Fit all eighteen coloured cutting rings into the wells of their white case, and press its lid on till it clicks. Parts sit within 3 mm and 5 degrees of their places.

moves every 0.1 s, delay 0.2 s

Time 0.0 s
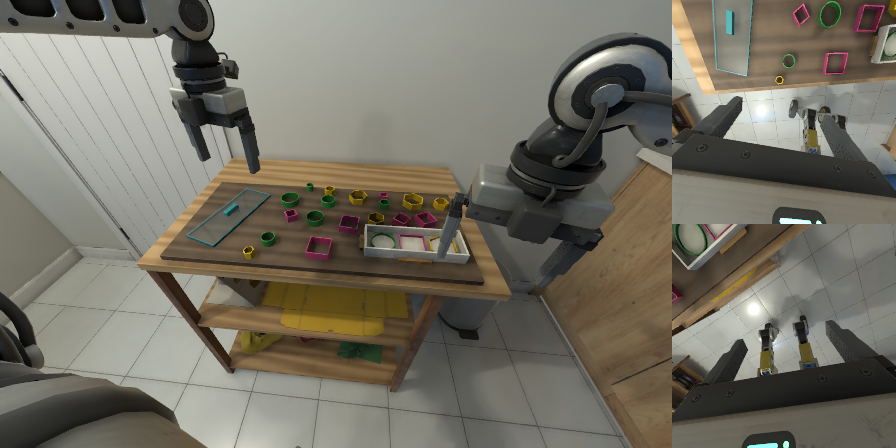C541 R551566303500600500592500460110e607522258 L449556357500600500592500460110e404497300

hold
B500500496
B501500487
B502500475
B502500462
R501500500 L502500500 B503500450
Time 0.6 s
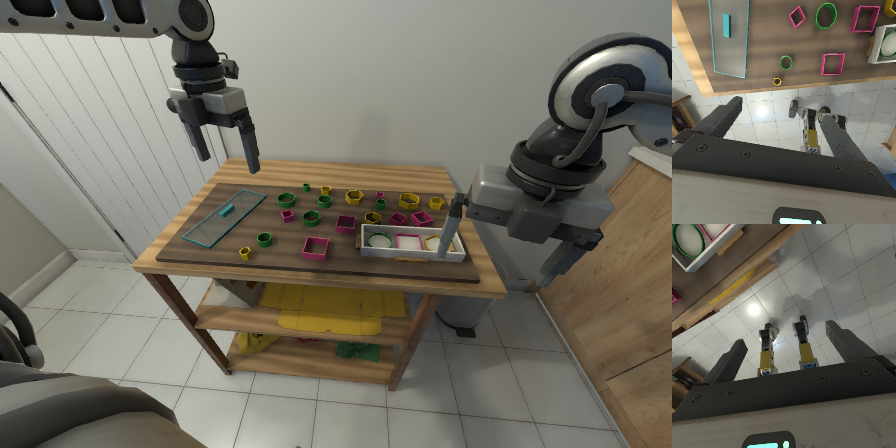C541 R551566303500600500592500460110e606522259 L449556357500600500592500460110e404497299

R501500499 B504500440
B504500433
L501500501 B504499427
B505499423
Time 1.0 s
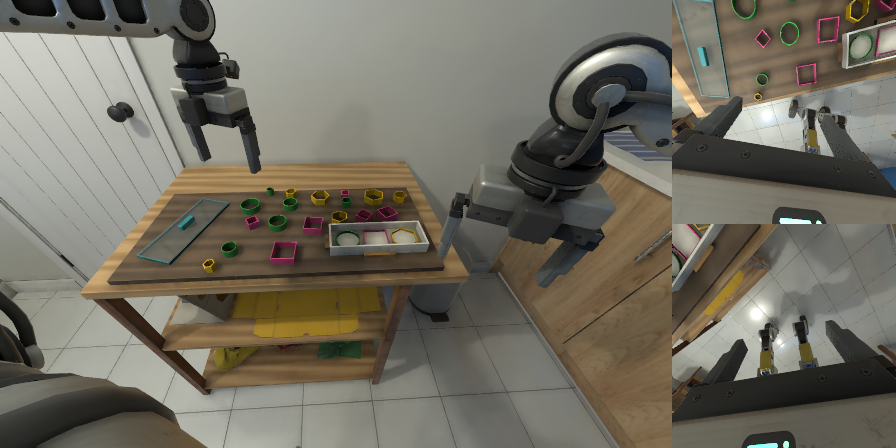C541 R552566303500600500592500460110e606522260 L450556357500600500592500460110e403496298

B505500422
R501500500 B505500424
B505500427
B504500433
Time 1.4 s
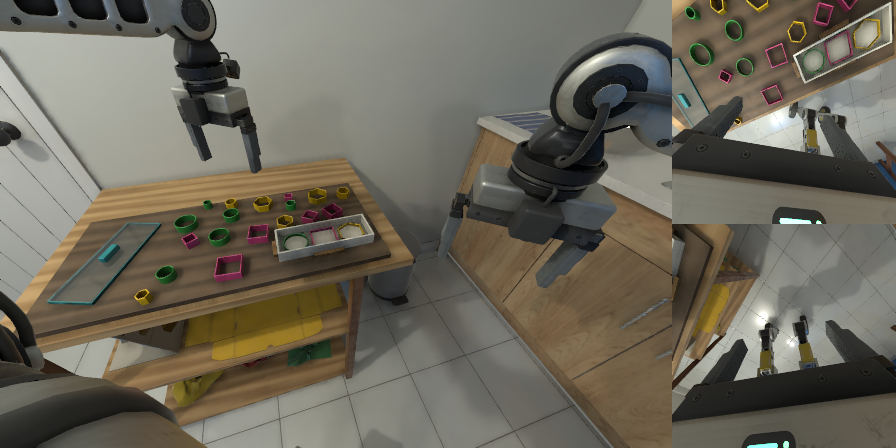C541 R551566303500600500592500460110e605522260 L450556357500600500592500460110e403496298

B503500440
R499500500 B503500450
L499500499 B503500461
B502500473
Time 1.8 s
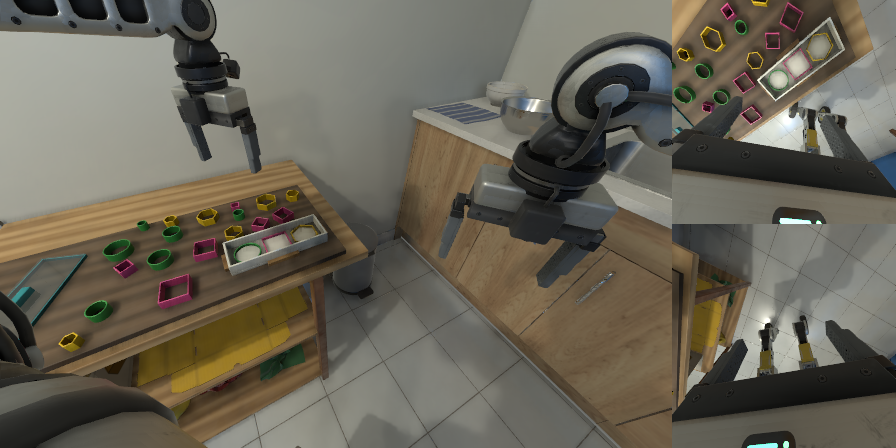C541 R552566303500600500592500460110e606522259 L450556357500600500592500460110e403496299

R499500501 B501500486
L498500500 B504500501
R499500500 L498500500 B513500517
B525500533
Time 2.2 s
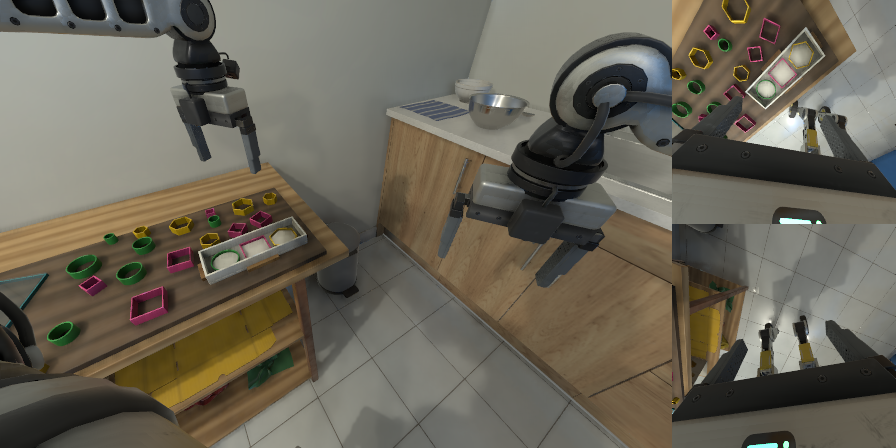C541 R551566303500600500592500460110e607522258 L450556357500600500592500460110e405496300

R499501502 L500501501 B538501548
L499501501 B548502559
B554503567
L499501501 B556504570
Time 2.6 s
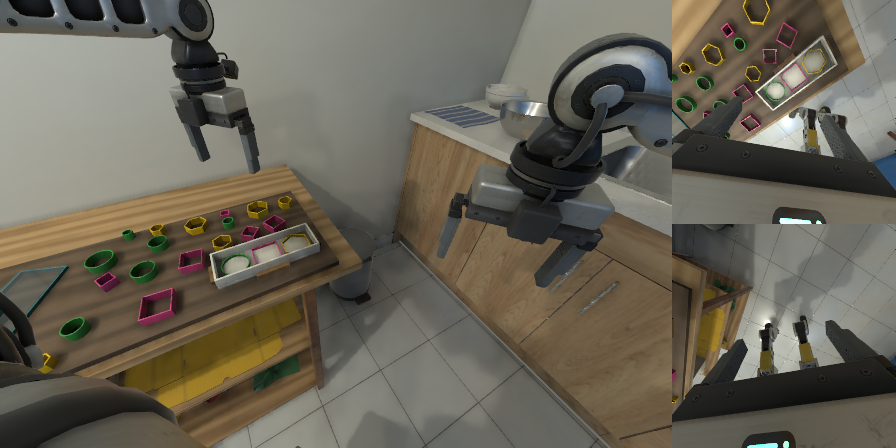C541 R551566303500600500592500460110e606522253 L449556357500600500592500460110e405497300

B555504570
B551503565
B544503556
B535502544
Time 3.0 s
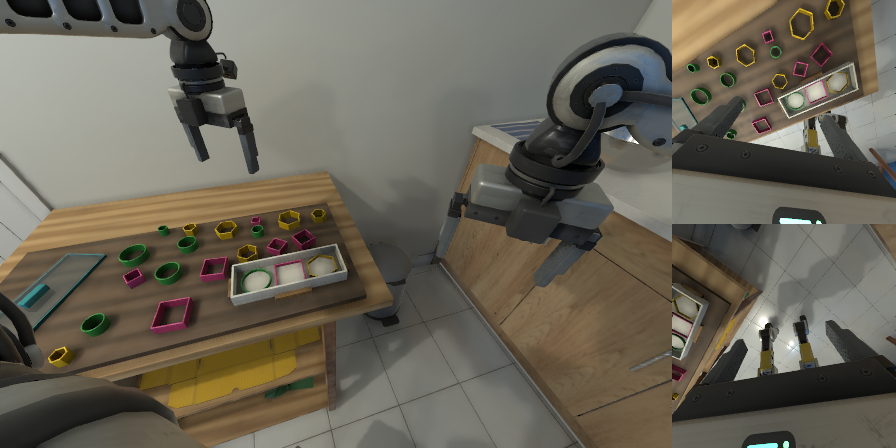C541 R551566303500600500592500460110e606522252 L449556356500600500592500460110e405497300

B523501529
L501499499 B510500513
R501499498 L502499499
hold
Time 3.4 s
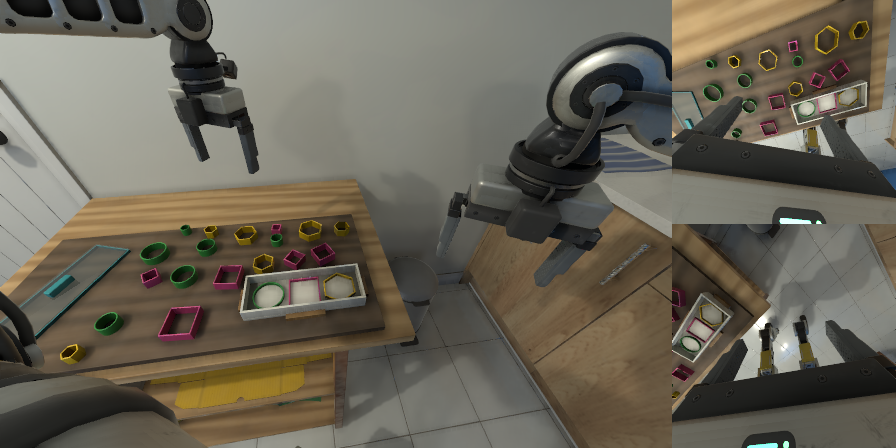C541 R551566303500600500592500460110e606522256 L449556356500600500592500460110e404497299

L500500500
hold
hold
hold
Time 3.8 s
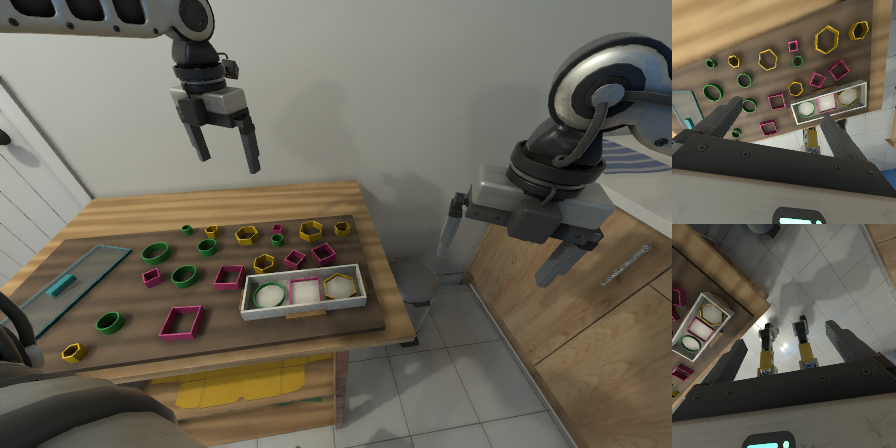C541 R551566303500600500592500460110e607522258 L449556357500600500592500460110e405497300

hold
L498500500
L496499500501500501500
L492498500501500502500e499496496
L488497500502499503500e499494494
L485496499502499504500e497493492
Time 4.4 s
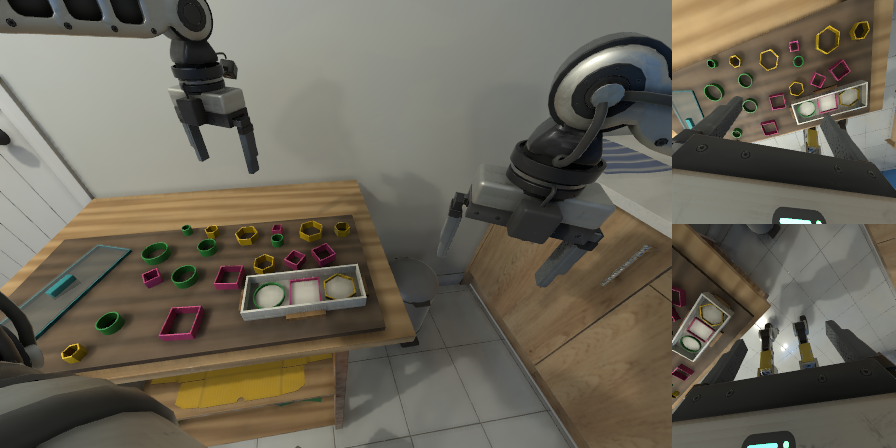C541 R551566303500600500592500460110e607522258 L448556357500600501592501460110e404497300

L481496498502499505500e496493490
L478495498503499505500e495492488
L474495497503498506500e494492486
L471494495503498506500e493492484
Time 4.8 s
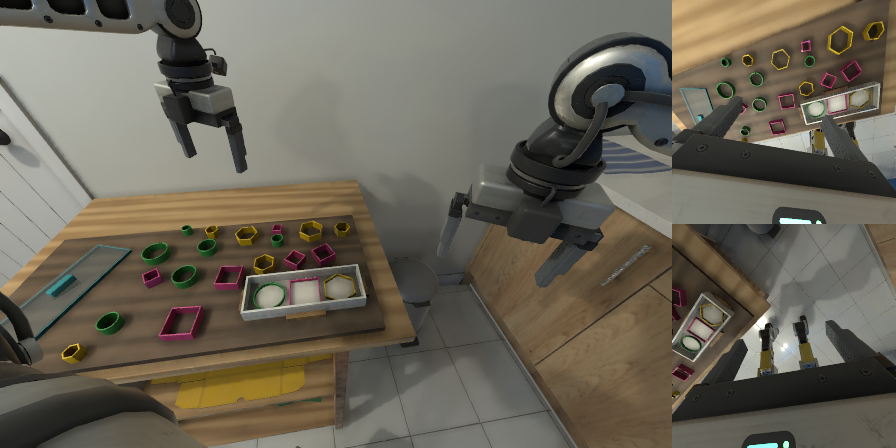C541 R551566303500600500592500460110e607522258 L442555356494600503592507461110e403494297

L468494493503498507500e492492481
L465494492503497507500e492492479
L462495490502496507500e491493478
L460496488502496506500e490495476
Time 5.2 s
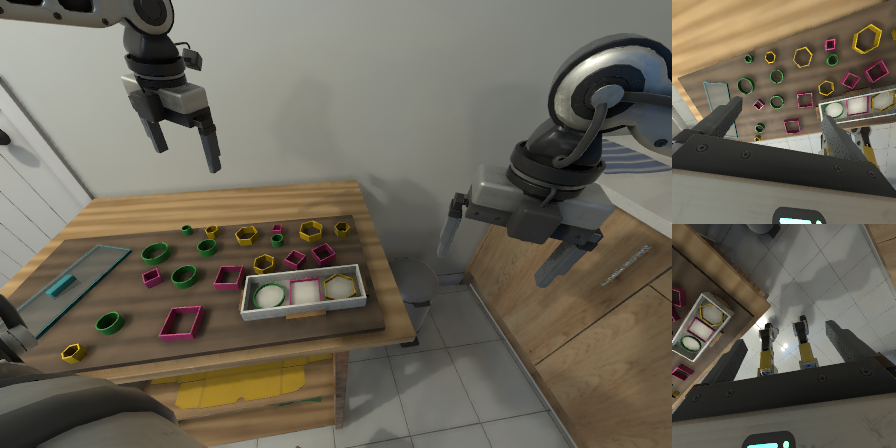C541 R551566303500600500592500460110e607522258 L430552354485599508592517464110e400491290

L460497484502496506500e489496474
L459499481502496505500e488498472
L459502479501496504500e488501472
L460505477500495503500e488504472
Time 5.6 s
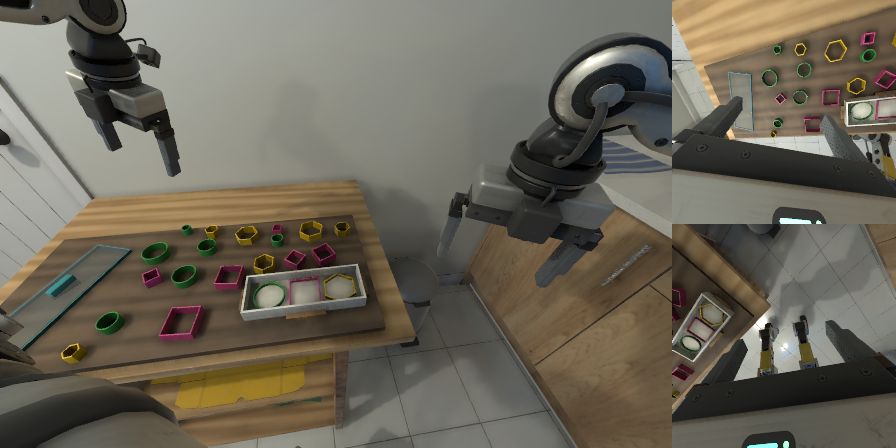C541 R551566303500600500592500460110e607522258 L413550349476597510592526470110e395489279

L462508474499495503500e488506471
L466512472499495502500e488509471
L469516471499496500500e488512471
L473519470498496499500e488514472
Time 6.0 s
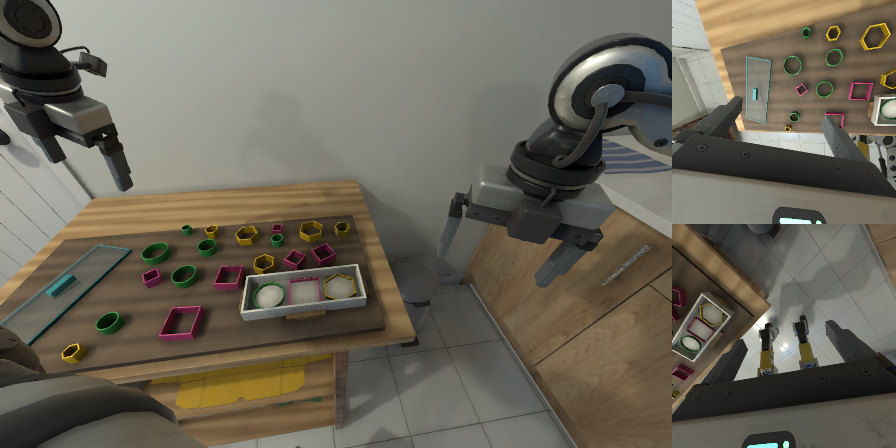C541 R551566303500600500592500460110e607522258 L396552339471595510592530476110e389490266

L478523470498497497500e489517474
L483526471497498496500e489520475
L488528473497498496500e490522477
L493529474498499495500e492522480
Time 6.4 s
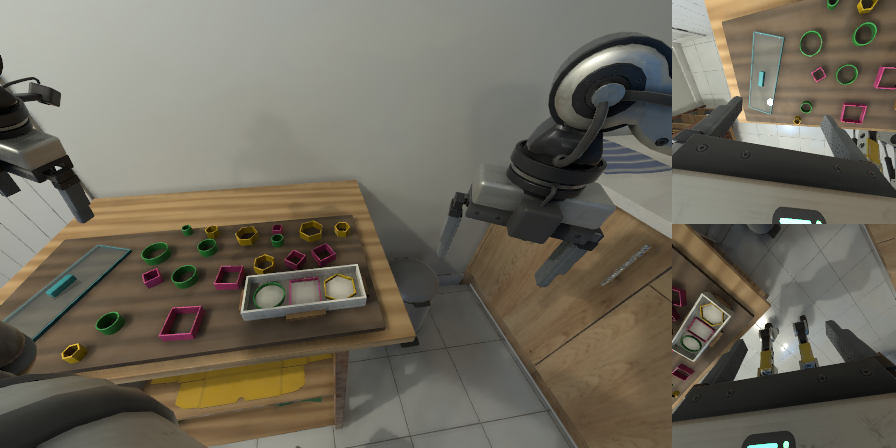C541 R551566303500600500592500460110e607522258 L385561327473596506594528481110e384496254

L498530476498500494500e492524479
L503529479498500494500e493524483
L507529482498501494500e494525486
L509527484498502494500e496522489
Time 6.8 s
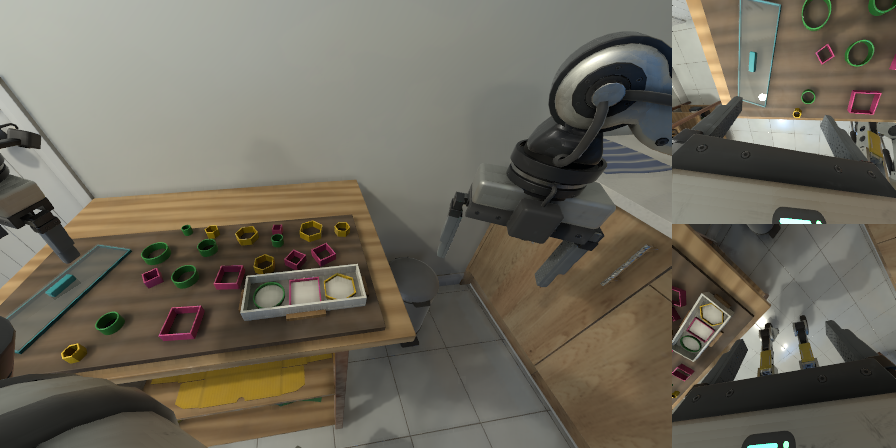C541 R551566303500600500592500460110e607522258 L381573316480598503596520481110e380506244

L511525486498502493500e497520491
L512523489499502494500e497521491
L513521491499502494500e497520491
L513518492499502495500e498517493
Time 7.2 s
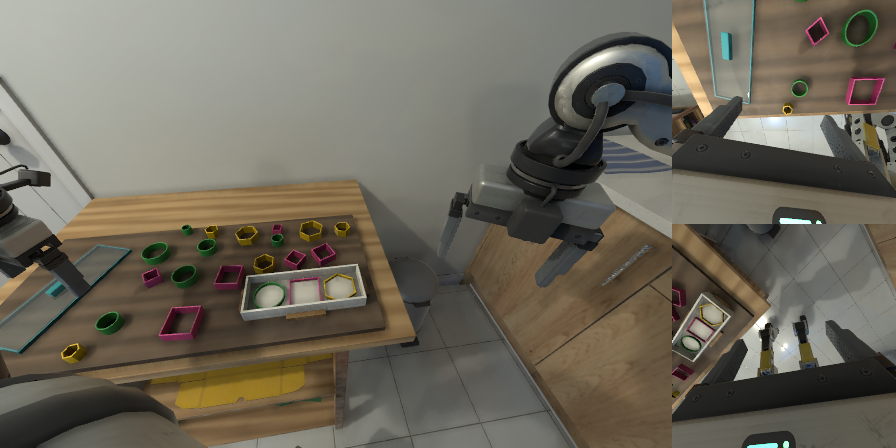C541 R551566303500600500592500460110e607522258 L385585309489599501597510479110e378515239

L512514494500502496500e499515494
L510511496500502497500e500510497
L507508497500502497500e500508497
L505506498e500507500
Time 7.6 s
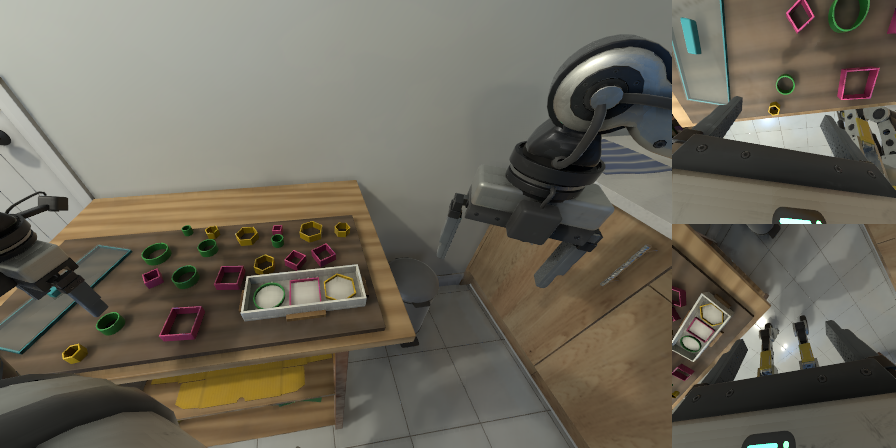C541 R551566303500600500592500460110e607522258 L390593306497600500597503476110e378524236

L503502499500500499500
hold
L500500500
hold
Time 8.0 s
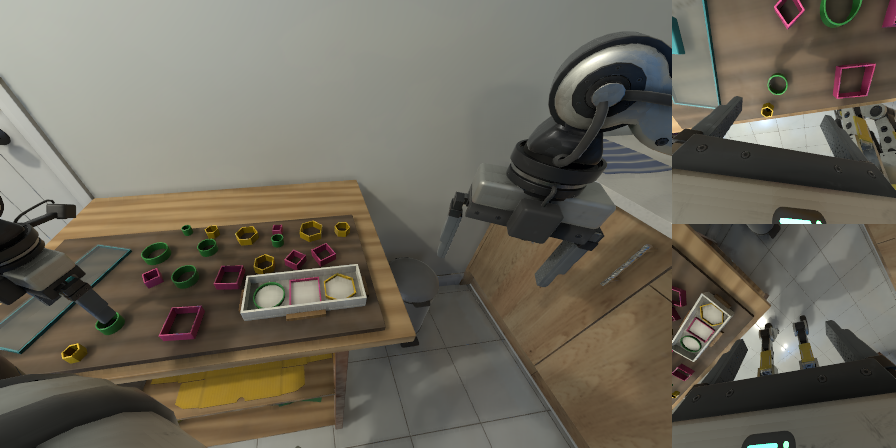C541 R551566303500600500592500460110e607522258 L393595305500600500597500474110e378526235

hold
R507500494 L495506496500500500460
R514500487 L489513490500500500460
R522500480 L483521484500501500460
R525500478 L480525481500501500468
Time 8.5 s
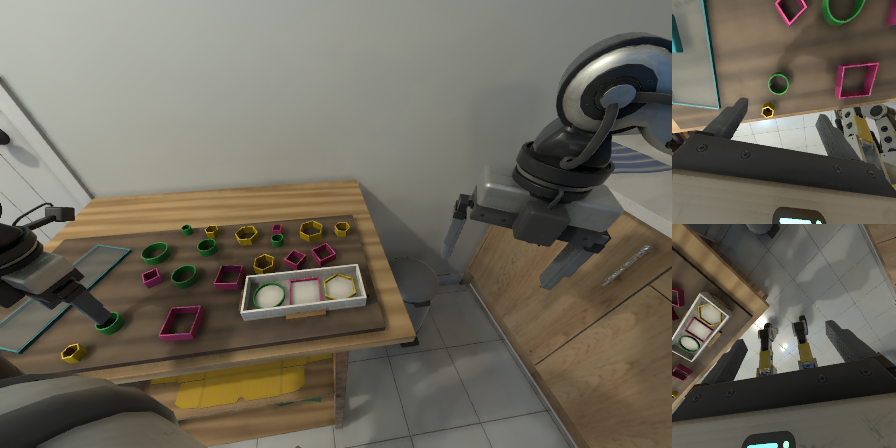C541 R553566301500600500592500460110e607522257 L392597303500600500597500474080e378526235

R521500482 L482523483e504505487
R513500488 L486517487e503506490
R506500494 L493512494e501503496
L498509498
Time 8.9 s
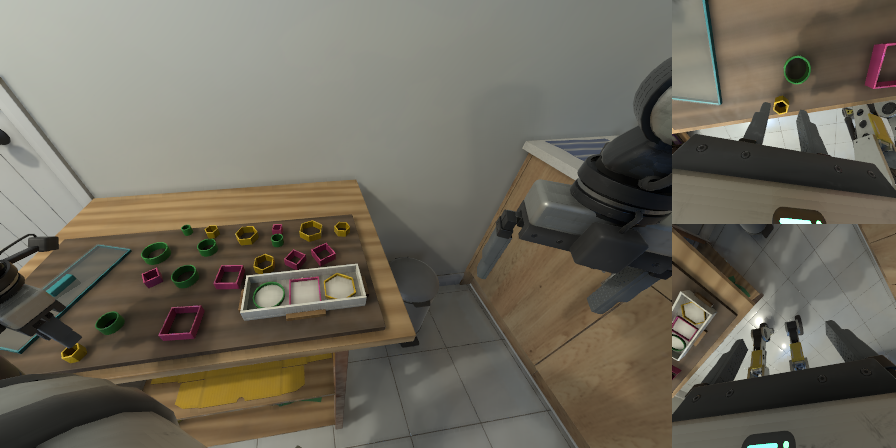C541 R562565294500600500592500460110e615523247 L384606296500600500596500473038e379526229

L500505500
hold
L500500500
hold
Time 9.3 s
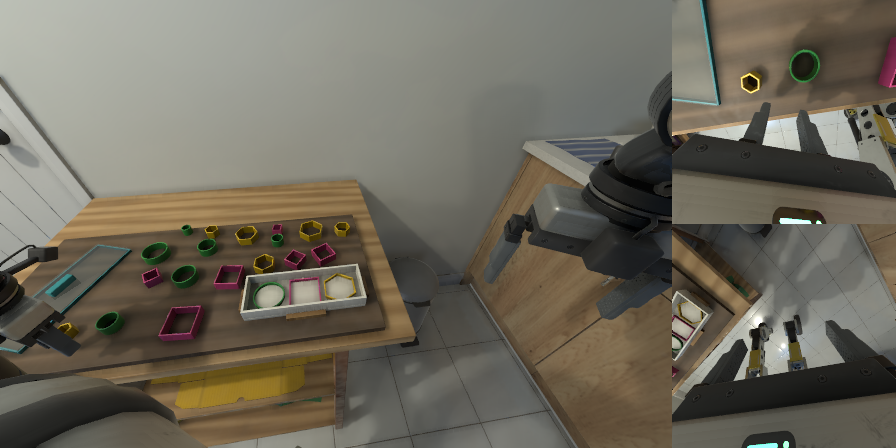C541 R563566293500600500592500460110e616524245 L383609295500600500596500473038e380527228

L499500501
L493500506500497500500
L486500512500495500500
L479500518500492500500
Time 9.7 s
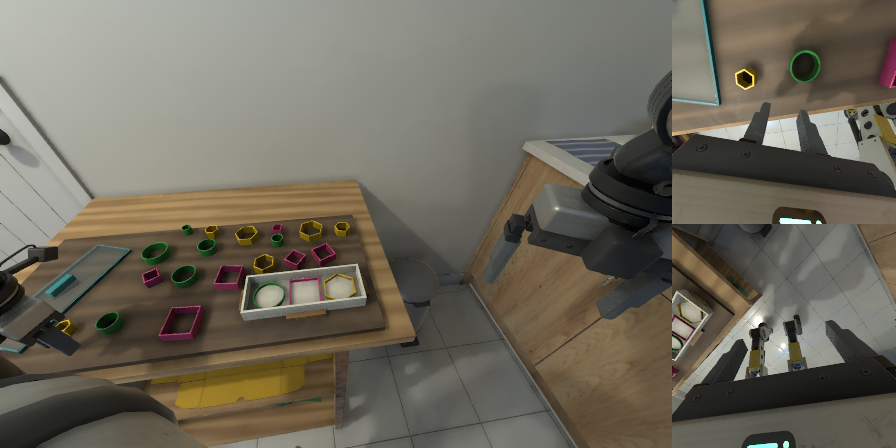C541 R563566293500600500592500460110e616524245 L382610296500600500596500473038e379527229

L476500521500491500500
L479500518500493500500
L486500512500495500500
L494500506
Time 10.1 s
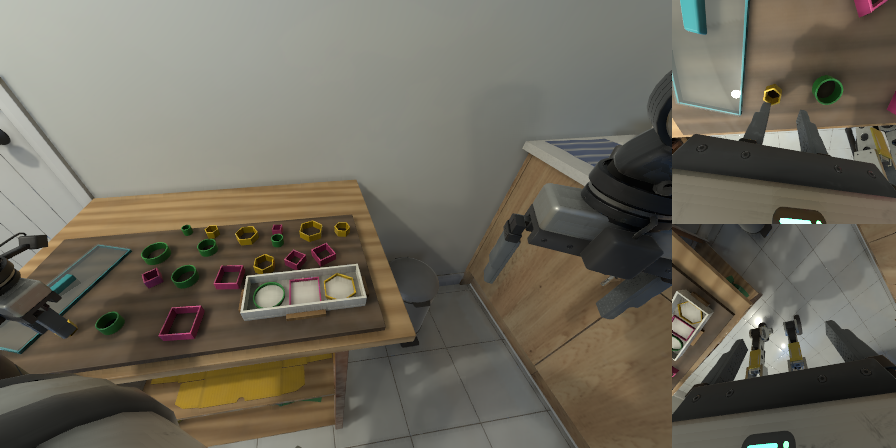C541 R563566293500600500592500460110e616524245 L374610303500600500599500485038e378528235

hold
L500500500e500504499
hold
R500500500
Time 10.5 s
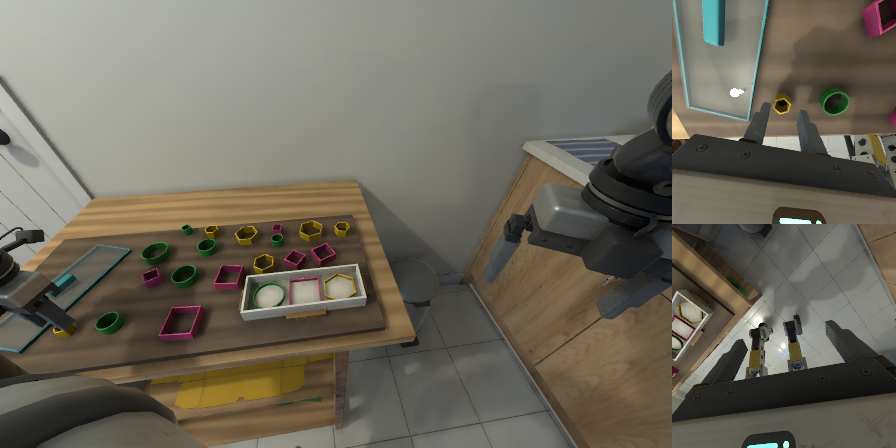C541 R563566293500600500592500460110e616524245 L371610306500600500599500488038e377529238

L499500500
L498501501500502500500
L498503503500504500500
L499508502
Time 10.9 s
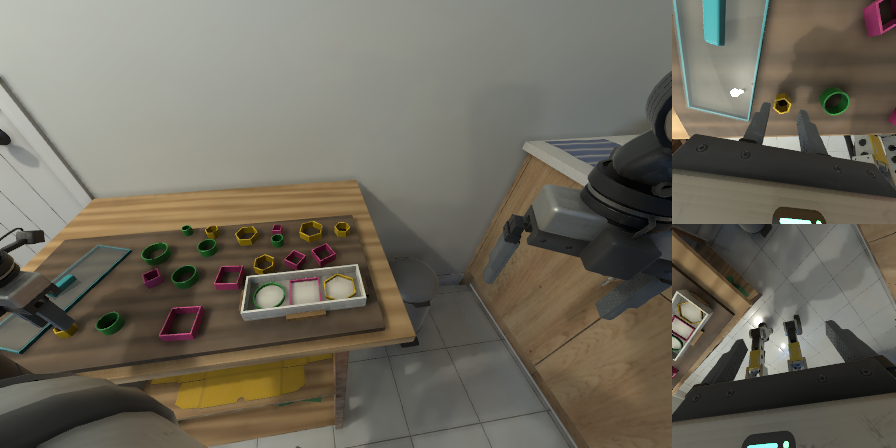C541 R563566293500600500592500460110e616524245 L371610306500600500599500487038e377530238

L500511501
L500513500
L499512500
L499508500
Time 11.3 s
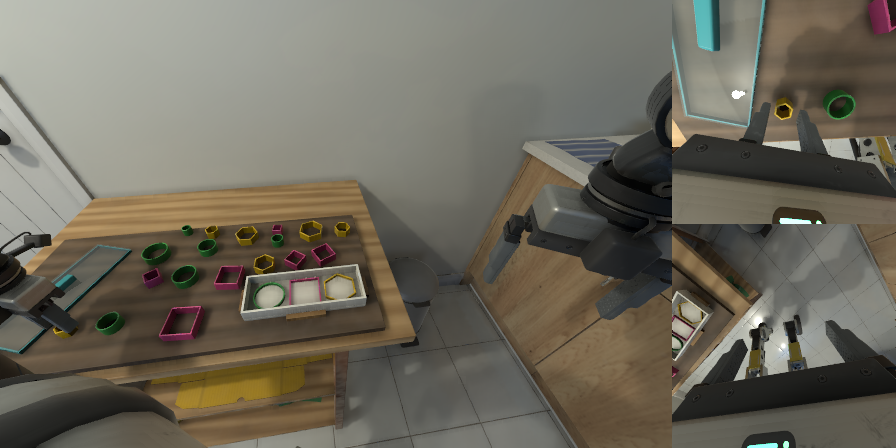C541 R563566293500600500592500460110e616524245 L371613306500600500599500484038e377531240

hold
hold
L501500500500500500481
hold
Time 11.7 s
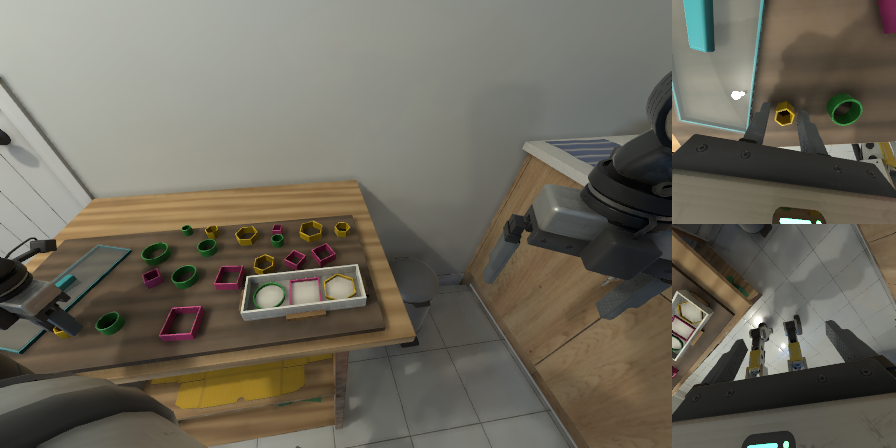C541 R563566293500600500592500460110e616524245 L370616306500600500599500484038e376531241

hold
hold
L500498500
L500486500500500500495
L502474500
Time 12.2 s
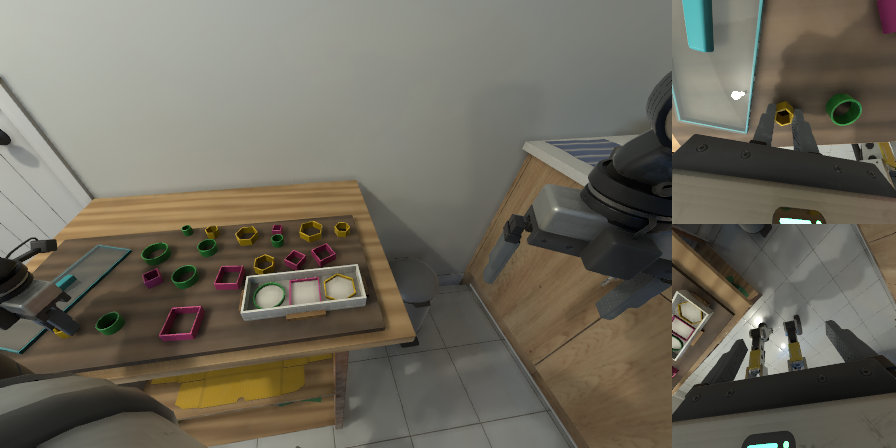C541 R563566293500600500592500460110e616524245 L370616306500600500599500484024e376531241

L516470503500499500500e501496494
L533473506499498500500e501497497
L545484509500497500500
L552495509499496500500
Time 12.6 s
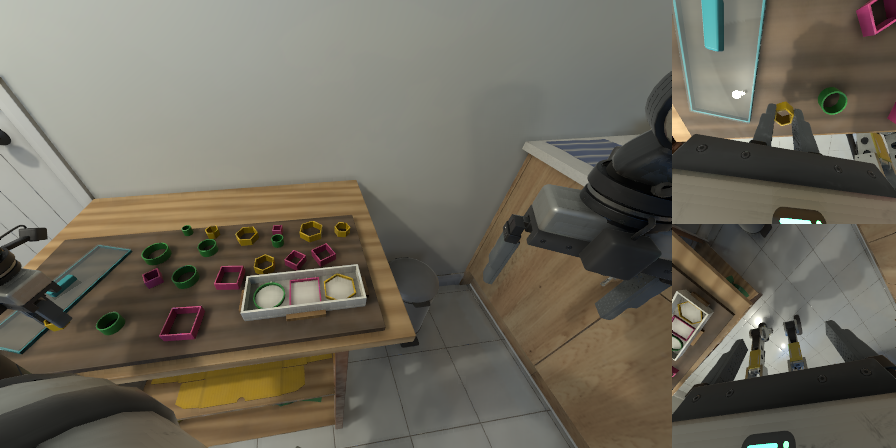C541 R563566293500600500592500460110e616524245 L373608307500600500599500485024e377530238

L555499510500496500500
L556500509500497499500e497503525
L556500509500497499500e497506528
L555500510500496500500e499505537
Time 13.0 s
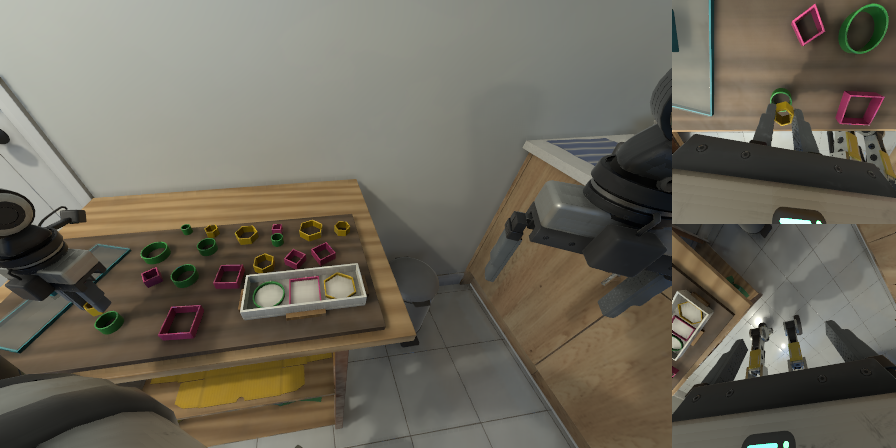C541 R563565293500600500592500460110e616523245 L394602311499600500599501490024e376527244

L555501510500496500500e500506541
L555500510500496499500
L555500510500496499500
L556500510500497500500
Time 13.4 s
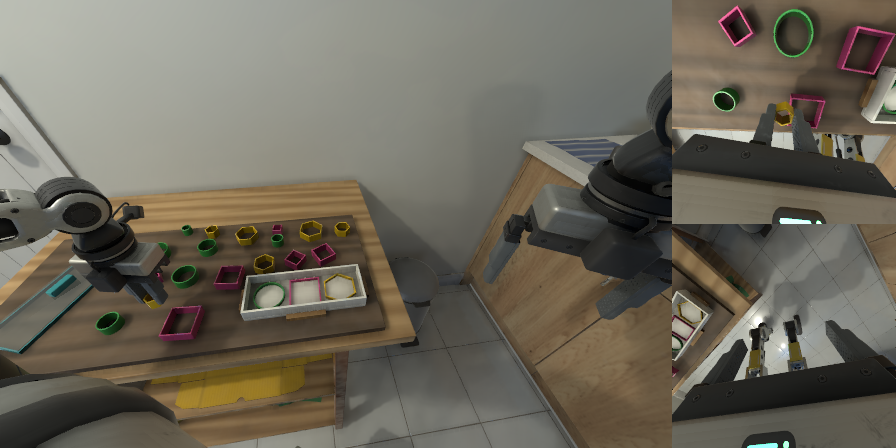C541 R563566293500600500592500460110e616524245 L418603315499600500600501495024e376531259

L556500509500497500500
L555500509500496499500
L555500510500496499500
L555500510500496500500
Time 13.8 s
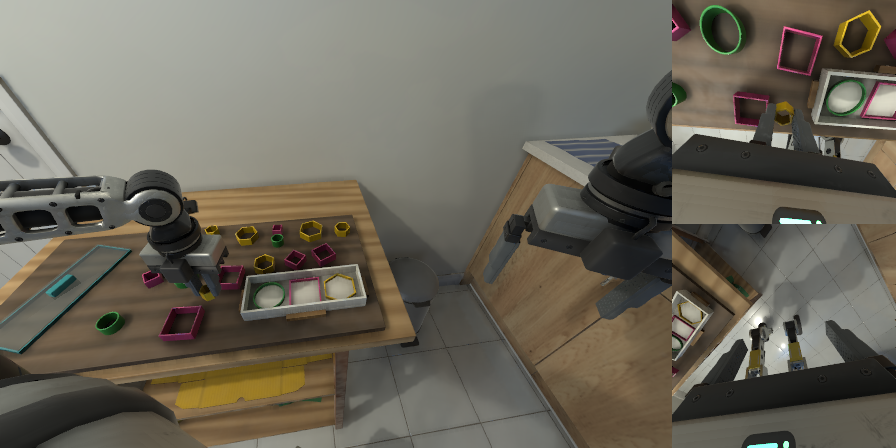C541 R563566293500600500592500460110e616524245 L441603319499600500600501499024e381533282

L555500510500496500500
L555500510500496499500e544502544
L555500509500497499500e546500539
L555500509501497500500e551501535
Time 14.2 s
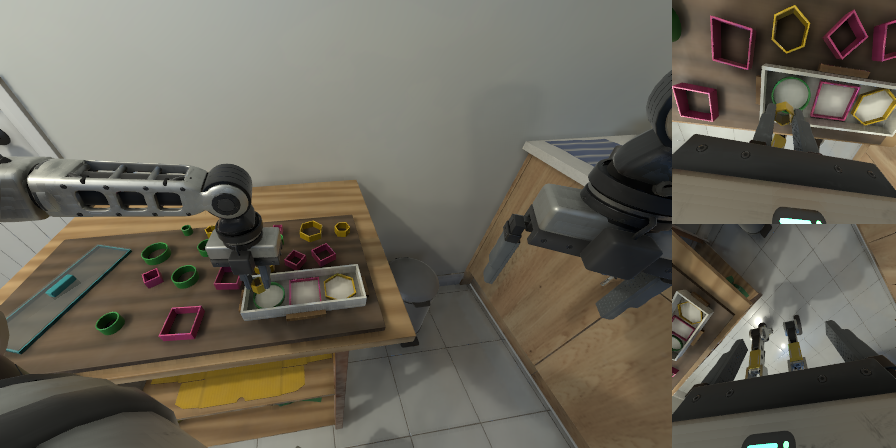C541 R563566293500600500592500460110e616524245 L465603323499600499600501505024e397535305

L554500509501497500500
L552500509500497499500
L542500507500497499500
L530500505
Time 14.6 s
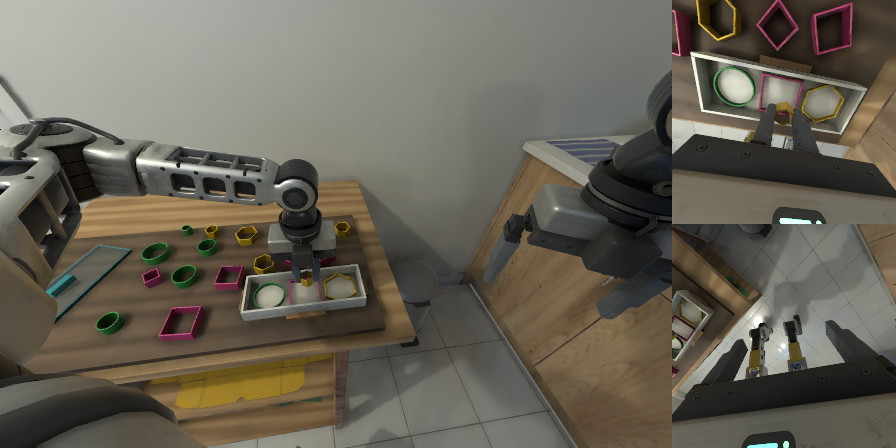C541 R563566293500600500592500460110e616524245 L488603327499600500599501510024e418536320

L515502503
L505504501
L500505500
L500504500
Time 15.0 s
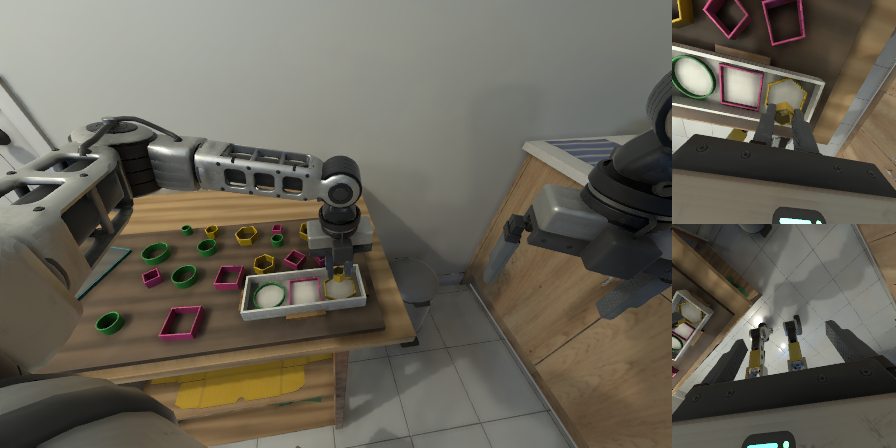C541 R563566293500600500592500460110e616524245 L502603329500600500599500513024e431537325

hold
hold
L499500500
hold
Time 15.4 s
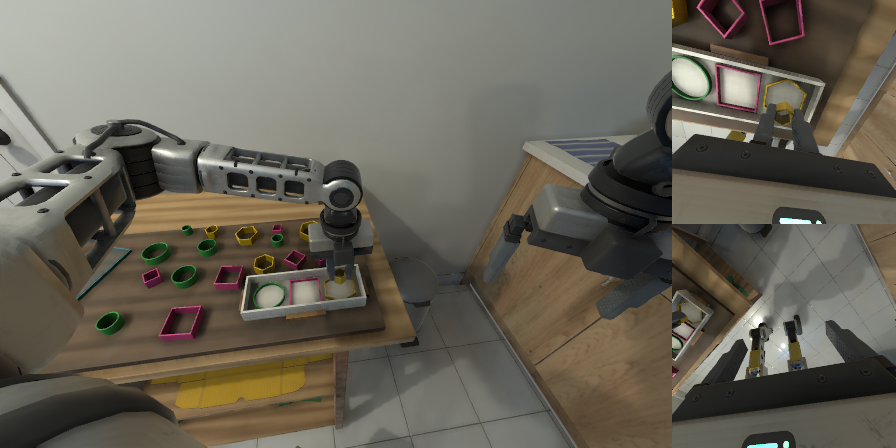C541 R563566293500600500592500460110e616524245 L502605329500600500599500513024e431538325

hold
hold
L500506501
L500513501
L500516501
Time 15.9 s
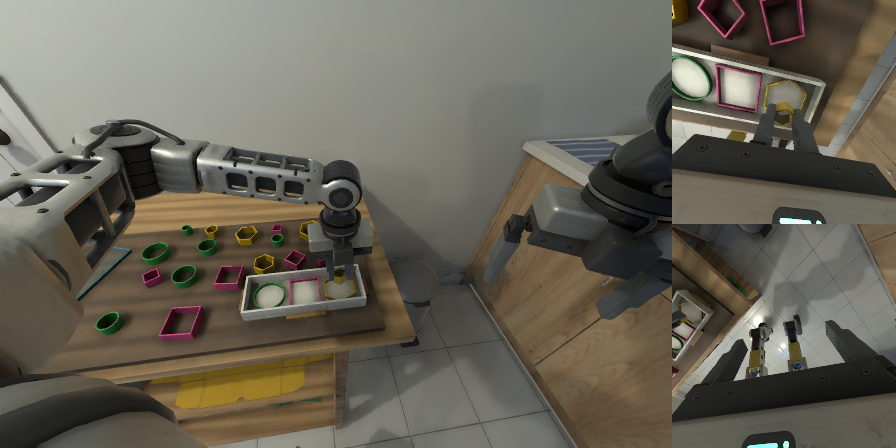C541 R563566293500600500592500460110e616524245 L502605329500600500599500513024e431538324

L500515500
L500513500
L500511500
L500507500
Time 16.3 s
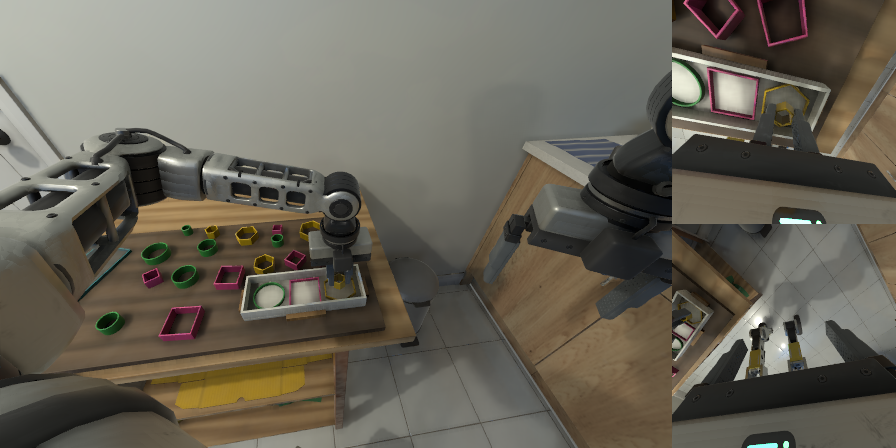C541 R563566293500600500592500460110e616524245 L502611329500600500599500513024e431541324

L501504500500500500510
L500501500500500500508
L500501500
hold
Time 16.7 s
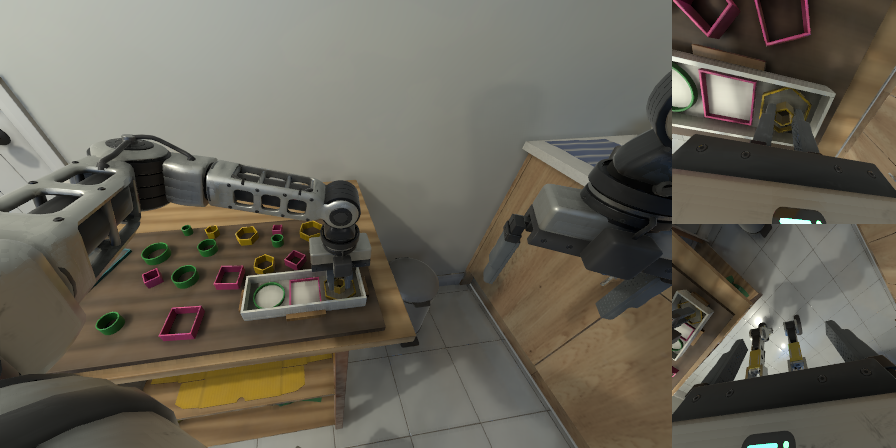C541 R563566293500600500592500460110e616524245 L502614329500600500599500513024e432543324

hold
hold
L500488500e499491501
L497477501500499500500e496484501
L482479510500497500500e481487496
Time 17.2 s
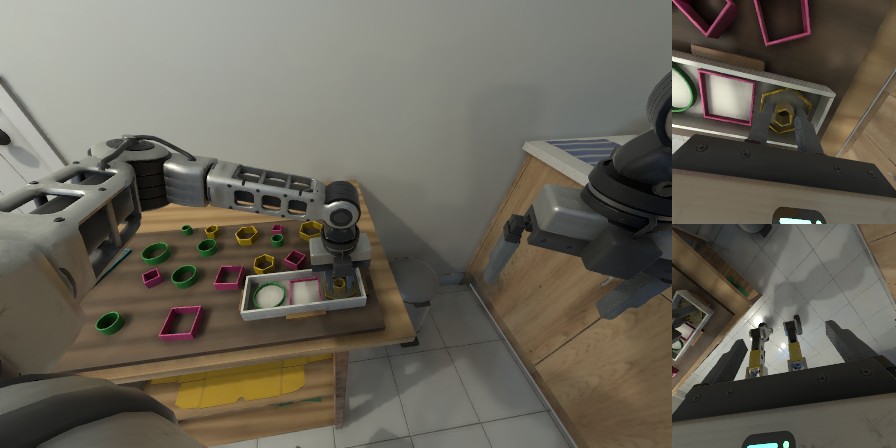C541 R563566293500600500592500460110e616524245 L502614329500600500599500513032e432543324

L464490518500495500513
L454497524500493500500
L452499525500493500500
L451500526500493500500
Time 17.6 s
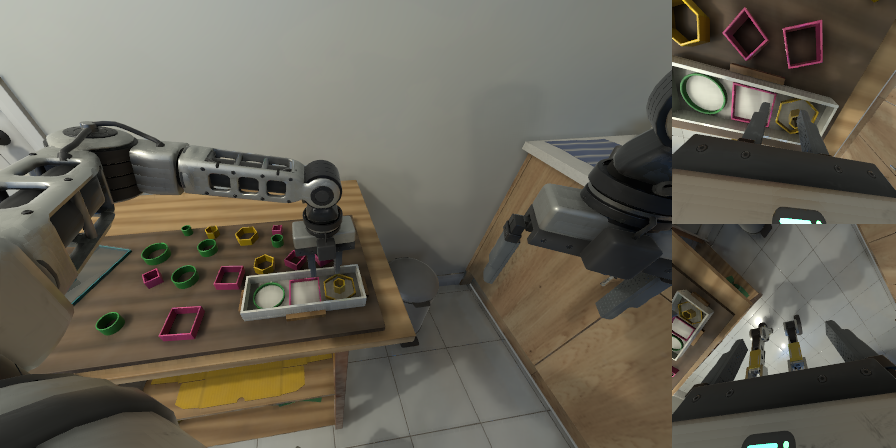C541 R563566293500600500592500460110e616524245 L492607334500600500598500518045e424538322

L451500525500492500500
L451500525500492501500
L451500525500492501500e476495483
L451501526500492500500e479495484
